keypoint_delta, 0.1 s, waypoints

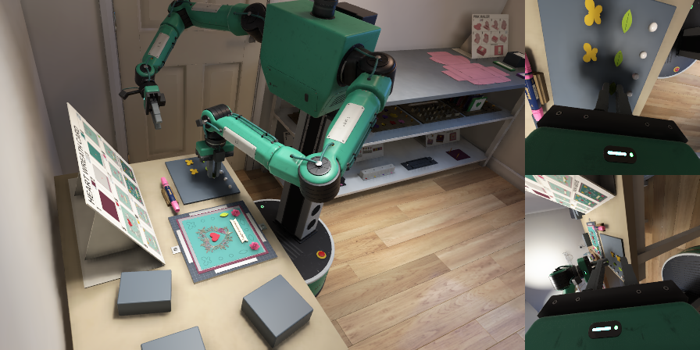R -270 722 1145, 39 44 -81, -18 90 40, 31. L -55 779 972, 0 100 0, 89 0 45, 13. Base. Camera 1666, 9 62 78, 99 -14 0

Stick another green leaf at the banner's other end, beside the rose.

R501500500499500500498500500 L510482473494500501507500498 B500500500
